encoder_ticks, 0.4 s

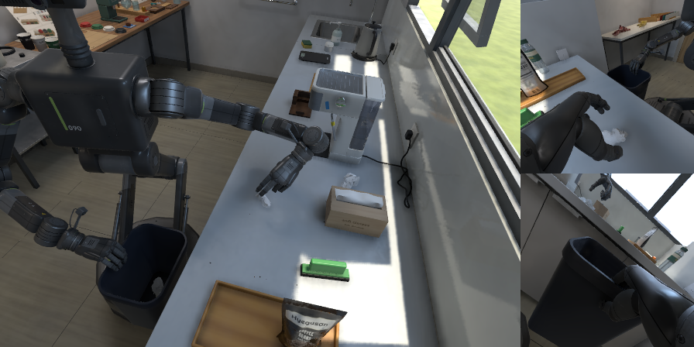R joints 18 31 -65 102 -108 28 128, 266 59 682, 5 42 -91, 11 90 42, 1, tips 16 38 124, 22 54 125, 6 53 125, -13 54 119, -27 61 108. L joints -49 37 75 93 109 -110 -56, 69 531 885, -17 -41 -90, -87 49 -6, 72, tips 15 -3 124, 23 -90 125, 6 -90 125, -10 -40 66, -22 -39 60. Torso joints 279. Base. Camera 764 475 1583, -73 3 -68, -2 100 7
2254,2396,1312,3204,817,2366,3505,1,16,38,124,22,54,125,6,53,125,-13,54,119,-27,61,108,1496,2474,2905,3110,3283,801,1409,72,15,-3,124,23,-90,125,6,-90,125,-10,-40,66,-22,-39,60,279,0,0,2048

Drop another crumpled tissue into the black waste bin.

2254,2399,1311,3205,835,2358,3488,0,19,69,109,21,42,120,5,43,119,-13,51,118,-27,61,108,1498,2477,2898,3113,3275,805,1405,72,15,-3,124,23,-90,125,6,-91,125,-10,-40,66,-21,-39,59,279,0,0,2048
